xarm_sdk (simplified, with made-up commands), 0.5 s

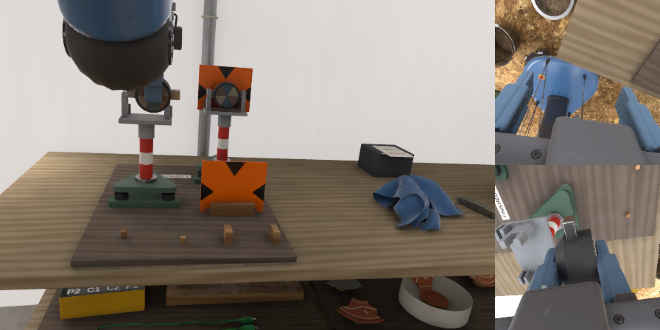R 585 -353 251, 10 -2 -99, -97 22 -11, 40. L 530 -45 226, 0 0 -100, 0 -100 0, 94. Base. Camera -124 -232 348, 87 -39 -30, -38 -92 8
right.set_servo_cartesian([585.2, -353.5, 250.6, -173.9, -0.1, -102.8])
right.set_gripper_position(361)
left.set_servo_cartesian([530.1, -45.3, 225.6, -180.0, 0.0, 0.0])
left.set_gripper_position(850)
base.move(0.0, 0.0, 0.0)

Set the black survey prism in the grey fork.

right.set_servo_cartesian([662.4, -351.9, 258.2, -180.6, 0.1, -102.8])
right.set_gripper_position(288)
left.set_servo_cartesian([530.1, -45.5, 225.6, -180.0, 0.0, 0.0])
base.move(-0.1, 0.0, 0.0)
